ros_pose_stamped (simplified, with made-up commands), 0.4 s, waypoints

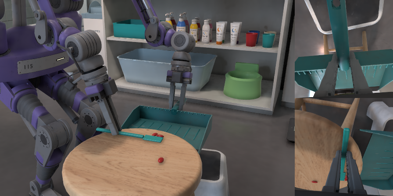R 496 -147 517, 31 10 -95, -31 95 0, 10. L 508 137 471, 9 -33 -94, 96 28 0, 23. Camera 1020 -681 892, -57 74 -36, 79 61 -2
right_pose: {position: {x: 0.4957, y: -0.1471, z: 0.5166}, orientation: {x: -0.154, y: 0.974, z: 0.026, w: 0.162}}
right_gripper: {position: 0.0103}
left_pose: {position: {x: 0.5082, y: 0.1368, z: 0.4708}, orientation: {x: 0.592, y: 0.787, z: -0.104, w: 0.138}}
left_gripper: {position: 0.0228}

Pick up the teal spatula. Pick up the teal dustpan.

right_pose: {position: {x: 0.4802, y: -0.1001, z: 0.5175}, orientation: {x: -0.154, y: 0.974, z: 0.027, w: 0.162}}
right_gripper: {position: 0.0004}
left_pose: {position: {x: 0.5081, y: 0.1368, z: 0.4715}, orientation: {x: 0.591, y: 0.787, z: -0.106, w: 0.141}}
left_gripper: {position: 0.0003}
